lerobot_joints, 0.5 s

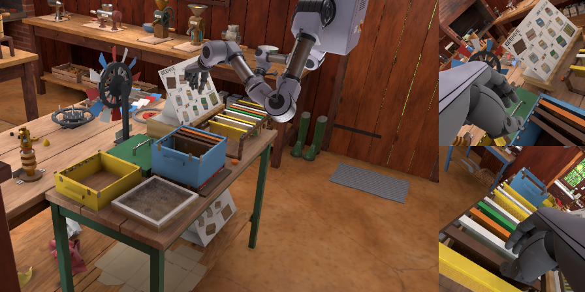R joints 14 23 70 65 -92 -99, 422 -333 171, 0 11 -99, 0 99 11, 21, tips 15 29 124, 22 65 125, 5 65 125, -11 40 66, -27 38 59. L joints -6 36 132 43 -75 -2, 431 297 406, 8 -5 -100, -87 48 -9, 23, tips 15 -28 124, 22 -66 125, 5 -66 125, -11 -40 66, -27 -38 59. Torso joints 788. Base. Camera -339 1675 962, 38 -80 -46, -88 -46 8
{"right_j1.pos": 13.8, "right_j2.pos": 23.1, "right_j3.pos": 69.7, "right_j4.pos": 65.4, "right_j5.pos": -91.5, "right_j6.pos": -99.0, "right_grip.pos": 22, "right_thumb_x.pos": 15.0, "right_thumb_y.pos": 28.5, "right_thumb_z.pos": 124.2, "right_index_x.pos": 22.0, "right_index_y.pos": 64.6, "right_index_z.pos": 125.3, "right_middle_x.pos": 5.0, "right_middle_y.pos": 65.2, "right_middle_z.pos": 125.3, "right_ring_x.pos": -11.3, "right_ring_y.pos": 40.2, "right_ring_z.pos": 65.7, "right_little_x.pos": -27.0, "right_little_y.pos": 37.6, "right_little_z.pos": 59.4, "left_j1.pos": -6.3, "left_j2.pos": 36.1, "left_j3.pos": 132.4, "left_j4.pos": 43.1, "left_j5.pos": -75.1, "left_j6.pos": -2.1, "left_grip.pos": 24, "left_thumb_x.pos": 14.5, "left_thumb_y.pos": -28.1, "left_thumb_z.pos": 124.2, "left_index_x.pos": 22.2, "left_index_y.pos": -66.0, "left_index_z.pos": 124.9, "left_middle_x.pos": 5.0, "left_middle_y.pos": -65.7, "left_middle_z.pos": 124.9, "left_ring_x.pos": -11.3, "left_ring_y.pos": -39.8, "left_ring_z.pos": 65.8, "left_little_x.pos": -27.1, "left_little_y.pos": -37.9, "left_little_z.pos": 59.0, "t1.pos": 787.7, "forward.pos": 0.0, "left.pos": 0.0, "turn_left.pos": 0.0}

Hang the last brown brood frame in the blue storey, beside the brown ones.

{"right_j1.pos": 13.8, "right_j2.pos": 23.0, "right_j3.pos": 69.8, "right_j4.pos": 65.2, "right_j5.pos": -91.6, "right_j6.pos": -98.9, "right_grip.pos": 22, "right_thumb_x.pos": 15.0, "right_thumb_y.pos": 28.0, "right_thumb_z.pos": 124.1, "right_index_x.pos": 21.8, "right_index_y.pos": 64.6, "right_index_z.pos": 125.3, "right_middle_x.pos": 5.0, "right_middle_y.pos": 65.3, "right_middle_z.pos": 125.3, "right_ring_x.pos": -11.5, "right_ring_y.pos": 40.3, "right_ring_z.pos": 65.1, "right_little_x.pos": -27.3, "right_little_y.pos": 37.4, "right_little_z.pos": 58.6, "left_j1.pos": -6.4, "left_j2.pos": 36.3, "left_j3.pos": 132.4, "left_j4.pos": 43.2, "left_j5.pos": -74.8, "left_j6.pos": -2.0, "left_grip.pos": 24, "left_thumb_x.pos": 14.5, "left_thumb_y.pos": -28.2, "left_thumb_z.pos": 124.2, "left_index_x.pos": 21.9, "left_index_y.pos": -66.0, "left_index_z.pos": 124.8, "left_middle_x.pos": 5.0, "left_middle_y.pos": -65.7, "left_middle_z.pos": 124.9, "left_ring_x.pos": -11.6, "left_ring_y.pos": -40.5, "left_ring_z.pos": 65.2, "left_little_x.pos": -27.2, "left_little_y.pos": -38.1, "left_little_z.pos": 58.8, "t1.pos": 787.7, "forward.pos": 0.0, "left.pos": 0.4, "turn_left.pos": 0.0}
